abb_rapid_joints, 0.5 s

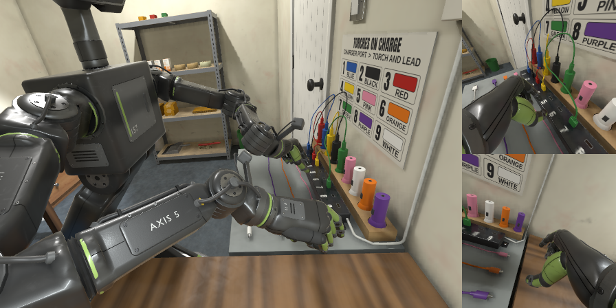R joints 56 65 -73 117 24 -47 84, 532 -236 881, 31 27 -91, 95 -13 29, 48, tips 15 4 124, 15 90 125, 6 43 74, -10 40 66, -21 39 59. L joints 70 7 -89 84 23 -115 158, 562 55 869, 57 0 -82, -17 -98 -11, 10, tips 15 -29 124, 15 -65 126, 6 -44 73, -10 -40 64, -22 -39 57. Torso joints 382. Base. Camera 446 -584 1241, -16 88 -44, 99 12 -11
T_ROB_R: MoveAbsJ [56.4,65.2,-72.6,116.6,23.8,-46.8,83.6], vmax, fine, tool0;
T_ROB_R: g_MoveTo 48.3;
T_ROB_R: Set_thumb [15.2,3.5,124.3];
T_ROB_R: Set_index [14.9,90.3,125.4];
T_ROB_R: Set_middle [6.5,43.3,74.0];
T_ROB_R: Set_ring [-10.0,40.0,66.0];
T_ROB_R: Set_little [-21.1,39.1,59.4];
T_ROB_L: MoveAbsJ [70.1,7.0,-88.7,84.3,22.9,-115.0,158.1], vmax, fine, tool0;
T_ROB_L: g_MoveTo 10.5;
T_ROB_L: Set_thumb [14.9,-29.0,124.3];
T_ROB_L: Set_index [15.5,-65.4,125.8];
T_ROB_L: Set_middle [6.0,-43.5,72.5];
T_ROB_L: Set_ring [-10.0,-40.3,63.8];
T_ROB_L: Set_little [-21.9,-39.3,57.4];
Set_torso [382.4];
Set_base [0.0,0.0,0.0];

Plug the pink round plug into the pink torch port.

T_ROB_R: MoveAbsJ [65.5,55.6,-78.8,113.1,35.4,-56.7,62.6], vmax, fine, tool0;
T_ROB_R: g_MoveTo 48.6;
T_ROB_R: Set_thumb [15.9,3.6,124.2];
T_ROB_R: Set_index [14.8,90.5,125.2];
T_ROB_R: Set_middle [6.5,43.5,73.6];
T_ROB_R: Set_ring [-10.1,40.1,66.0];
T_ROB_R: Set_little [-20.8,39.0,59.4];
T_ROB_L: MoveAbsJ [75.0,26.3,-93.9,106.1,24.5,-107.4,143.4], vmax, fine, tool0;
T_ROB_L: g_MoveTo 10.7;
T_ROB_L: Set_thumb [15.1,-29.0,124.4];
T_ROB_L: Set_index [16.0,-64.9,125.7];
T_ROB_L: Set_middle [6.1,-43.3,74.1];
T_ROB_L: Set_ring [-10.1,-40.3,65.7];
T_ROB_L: Set_little [-21.3,-39.2,59.8];
